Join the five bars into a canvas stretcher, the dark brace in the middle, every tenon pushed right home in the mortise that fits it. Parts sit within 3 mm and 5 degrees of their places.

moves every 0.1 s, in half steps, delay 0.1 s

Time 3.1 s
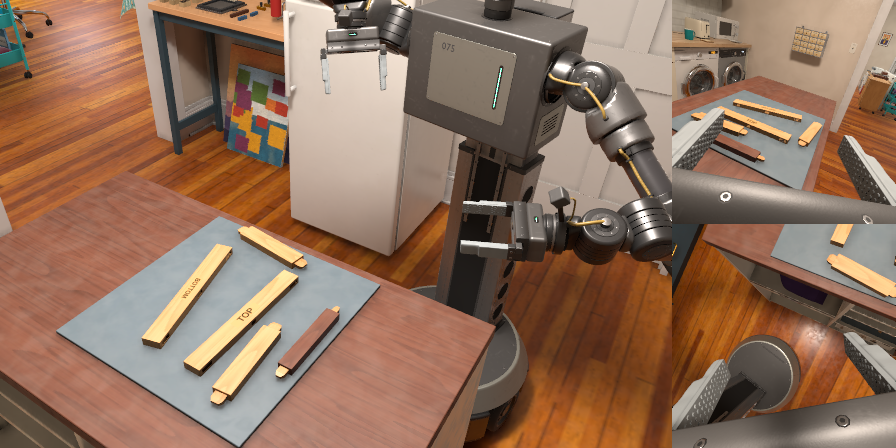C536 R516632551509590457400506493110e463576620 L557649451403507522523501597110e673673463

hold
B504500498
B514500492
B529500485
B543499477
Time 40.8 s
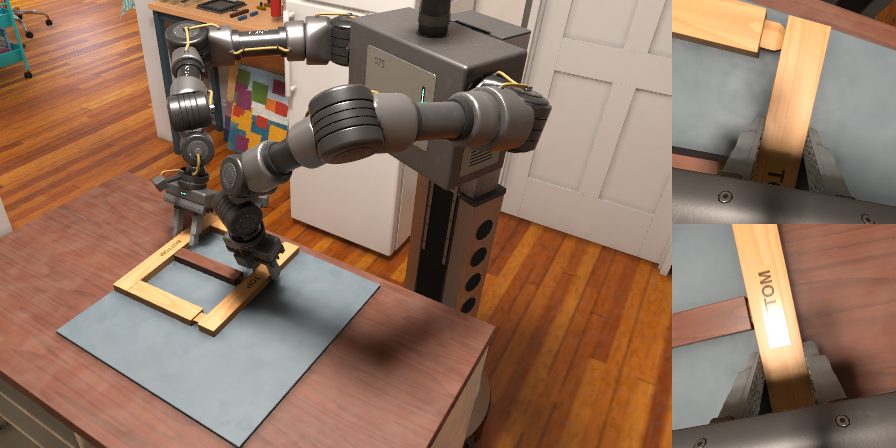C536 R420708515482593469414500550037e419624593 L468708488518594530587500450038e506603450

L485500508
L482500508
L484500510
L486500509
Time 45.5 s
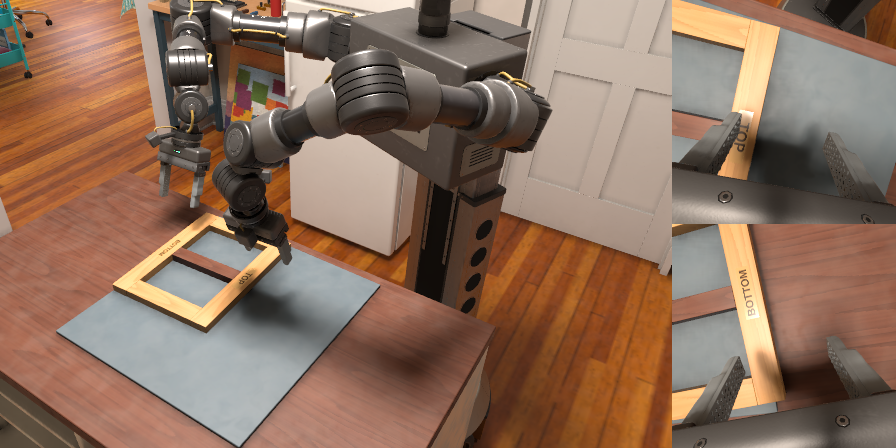C536 R415688530482593468413500550079e419612611 L473688479517594530587500451080e516586444

R466474558e512482556 L558476461
R477486538e509486535 L537486474
R486492519e505492518 L519492485
Re502498504 L508498494
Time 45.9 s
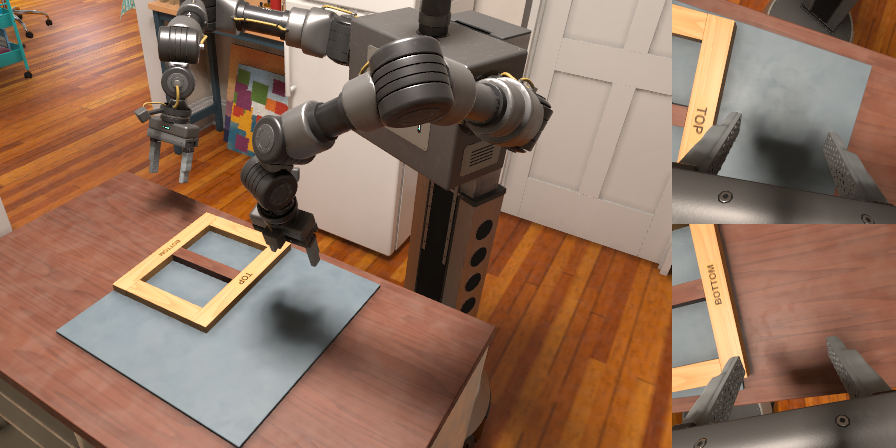C536 R408682543482593469413500550079e421609624 L485682471517594530587500451080e527580435

hold
hold
hold
hold
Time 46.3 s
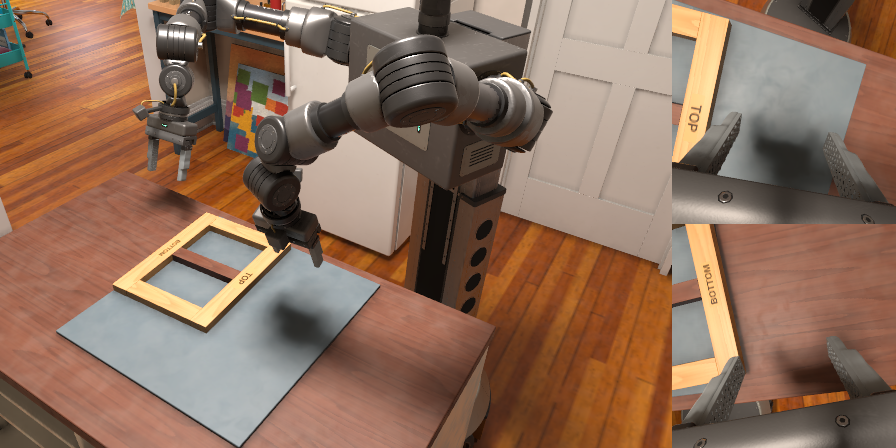C536 R407682544482593469413500550079e422609625 L486682470518594530587499451080e528579435

hold
hold
hold
hold
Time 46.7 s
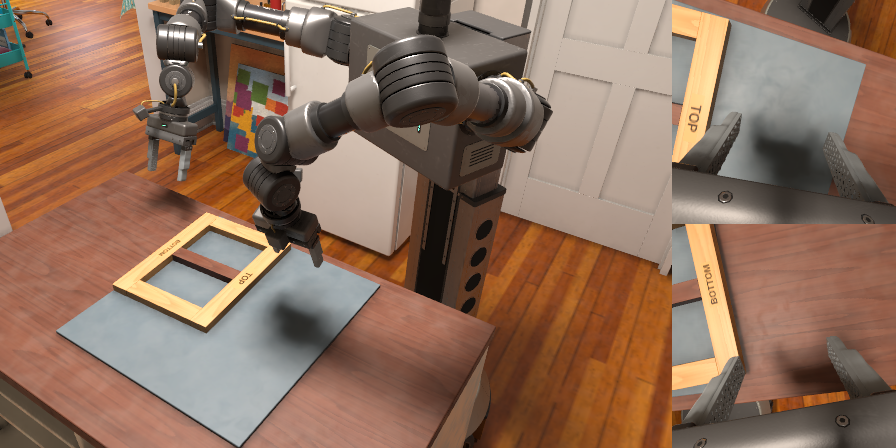C536 R407682543482593469413500550079e422609625 L486682470518594530587499451080e528579435

hold
hold
hold
hold
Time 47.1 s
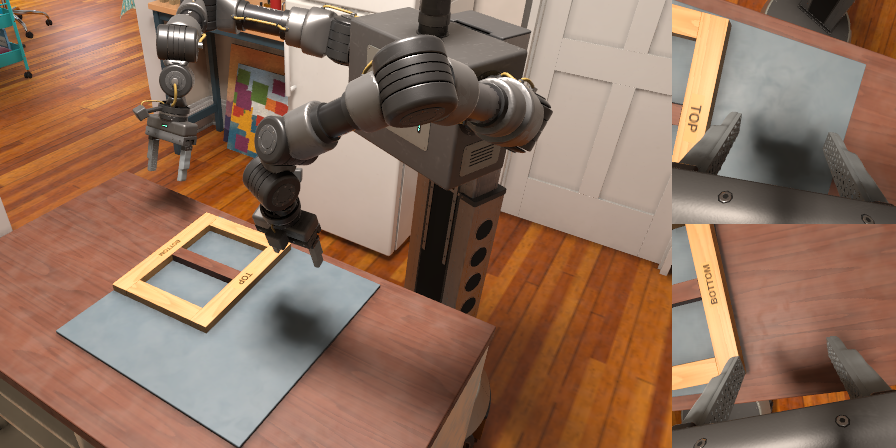C536 R407682543482593469413500550079e422609625 L486682470518594530587499451080e528579435

done
